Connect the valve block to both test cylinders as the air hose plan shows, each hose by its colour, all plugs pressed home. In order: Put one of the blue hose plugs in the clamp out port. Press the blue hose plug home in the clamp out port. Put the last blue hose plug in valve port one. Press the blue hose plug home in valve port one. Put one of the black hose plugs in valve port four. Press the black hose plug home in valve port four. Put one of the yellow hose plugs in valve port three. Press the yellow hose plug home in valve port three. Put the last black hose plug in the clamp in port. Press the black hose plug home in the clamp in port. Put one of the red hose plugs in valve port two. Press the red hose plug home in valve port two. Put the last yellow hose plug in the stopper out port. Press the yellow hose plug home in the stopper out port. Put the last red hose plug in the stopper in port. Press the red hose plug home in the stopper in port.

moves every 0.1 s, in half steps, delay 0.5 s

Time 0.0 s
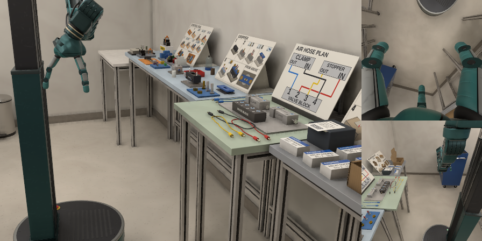C518 R413577581500600500597500523148t500416653i573542653m427542653e408539644

hold
B501500498
B504500491
B508500482
B512500472
B516499463
R500500500 B520499454
B523499448
B526499441
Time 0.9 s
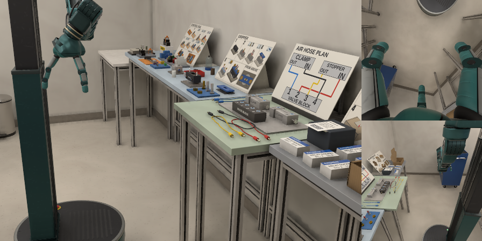C518 R412577580500600500598500522148t500416653i573542653m427542653e408539644

B528498434
B531498428
B533498425
B535497421
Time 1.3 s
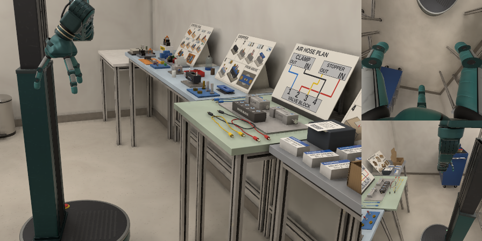C518 R406577577500600500599500511148t500416653i573542653m427542653e409539641

R501500498 B536497417
R498500499 B537497417
B537497417
B537497416
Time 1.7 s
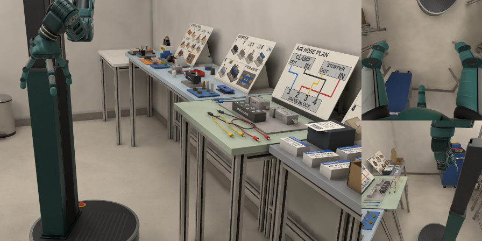C518 R394577574500600500600500491148t500416653i573542653m427542653e410539636

B536497417
B535497420
B534497424
B532497428
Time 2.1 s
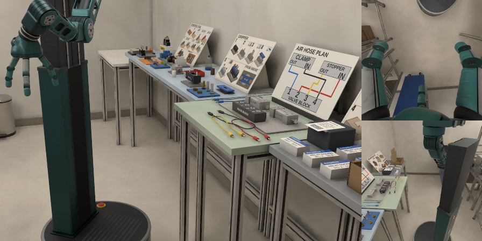C518 R378577573500600500593500464148t500416653i573542653m427542653e409539628

B529498434
R500500500 B526498441
R500500500 B524498447
B521499454
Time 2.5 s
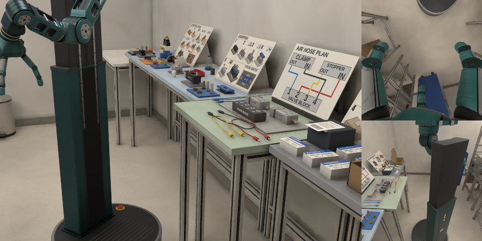C518 R365577575500600500584500445148t500416653i573542653m427542653e408539623

B517499463
B513499470
B509499478
R499500502 B505499487
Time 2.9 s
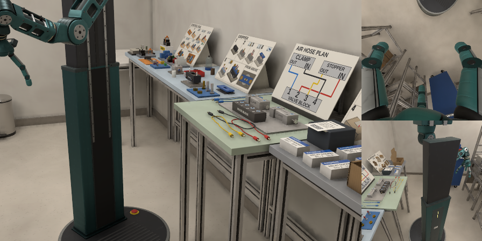C518 R353577580500600500570500429148t500416653i573542653m427542653e405539617

R500500500 B504499498
B511499511
B524500529
R506500494 B537501547
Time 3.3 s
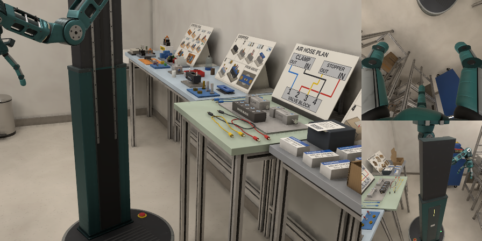C518 R350577582500600500564500423148t500416653i573542653m427542653e404539615

R512500488 B548502562
R514500488 B557503571
B562504578
B563505579
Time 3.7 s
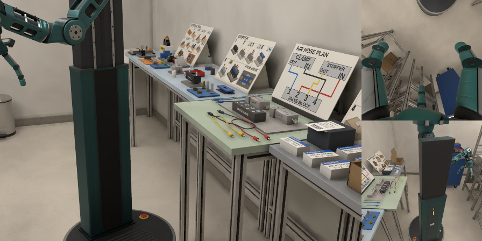C518 R351577580500600500564499423148t500416653i573542653m427542653e405539613

B560505575
B555504567
B546503556
B535503542
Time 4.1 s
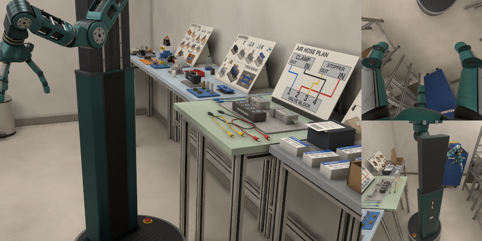C518 R384578551500600500576500435148t500416653i573542653m427542653e427539596

B522502526
R490498505
R487498506
hold
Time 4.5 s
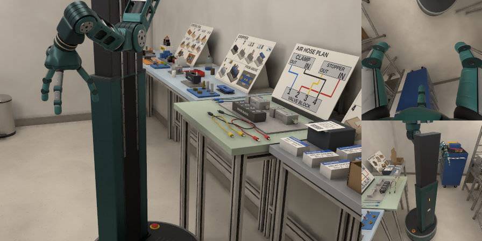C518 R431577525500600500589501454148t500416653i573542653m427542653e467539576

hold
hold
hold
hold
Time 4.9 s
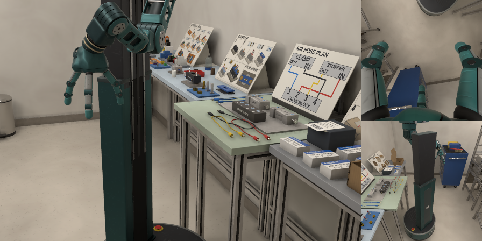C518 R441577521499600500591501458148t500416653i573542653m427542653e475539574

R499500502
hold
hold
B500500500
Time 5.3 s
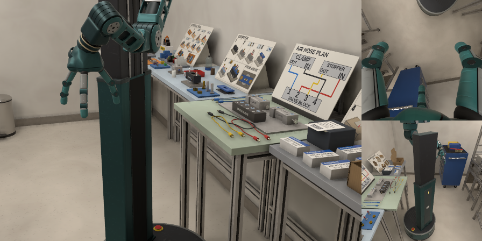C518 R440577521500600500591500458148t500416653i573542653m427542653e475539574

R503506499e500506500
R503522499e500522500
R500538500e500538500
R499548502e500546500
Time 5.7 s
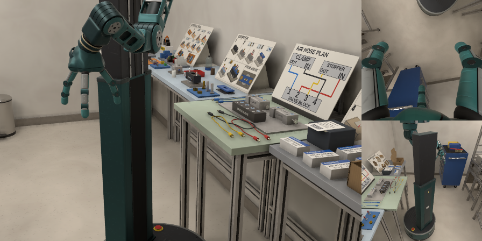C518 R440577521500600500591500458148t500416653i573542653m427542653e475539574

R500548500e500546500
R500544500e500544500
R500528500e499534497
R500510500
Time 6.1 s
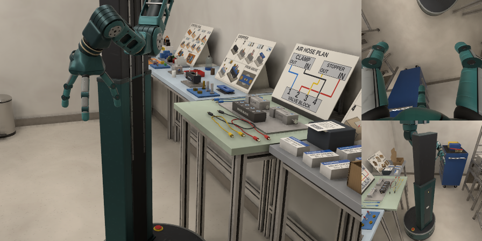C518 R440582521500600500591500458148t500416653i573542653m427542653e475543574

hold
hold
hold
hold
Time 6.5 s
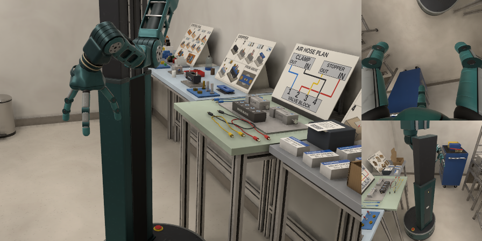C518 R440591521500600500591500458148t500416653i573542653m427542653e475552574

R529508513493490500500t500504500i497498500m503498500
R562516528485478502500t500509500i492495500m508495500
R596522547477468503500t500512500i490494500m510494500
R617522557472464499500t500510500i491495500m509495500
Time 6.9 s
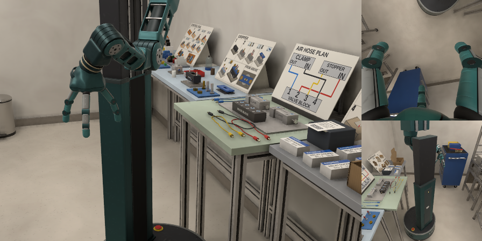C518 R440591521500600500591500458148t500416653i573542653m427542653e475552574

R626524562472464492500t500508500i491495500m509495500
R626522558473468486500t500505500i491495500m509495500
R627520554475470480500t500505500i491495500m509495500
R629516550478472475500t500506500i491495500m509495500
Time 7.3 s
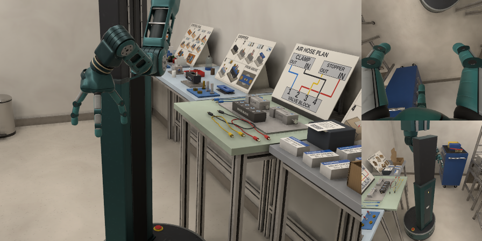C518 R451593526499599490596498471134t500424653i565538653m435538653e482562585

R630514548483476471500t500507500i491495500m509495500
R631512547488478467500t500508500i490494500m510494500
R630510548493478465500t500508500i490494500m510494500
R630506548496480465500t500508500i490494500m510494500
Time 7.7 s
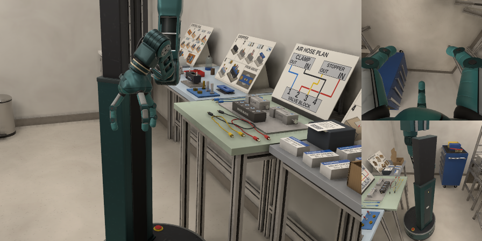C518 R475597537509596473599489493115t500432653i556532653m444532653e490572605

R628504552501482463500t500508500i490494500m510494500
R627502556504482463500t500508500i489494500m511494500
R623500563507484465500t500510500i489494500m511494500
R622498569511486467500t500512500i489494500m511494500
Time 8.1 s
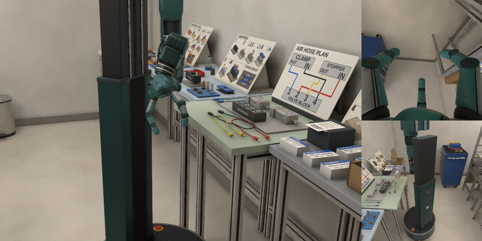C518 R502600547533588466594469512093t500441653i546526653m454526653e493575625

R618494576514486469500t500512500i490494500m510494500
R612492582515486472500t500513500i495497500m505497500
R605490589518488474500t500513500i496498500m504498500
R601490596521488477500t500504499i495497498m505497498
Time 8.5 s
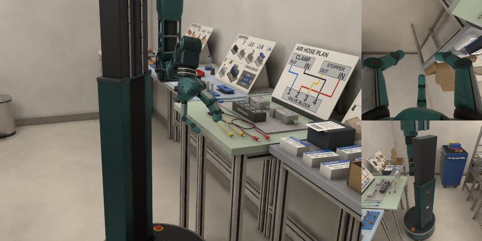C518 R530600559558577472582447524068t500451653i534519653m466520653e491575634

R591490604521490480500t500512495i482490492m518490492
R582488611522490483500t500504500i499500500m501500500
R573488619524490484500t500508498i493496497m507496497
R562486625526492488500t500496503i509505504m491505504
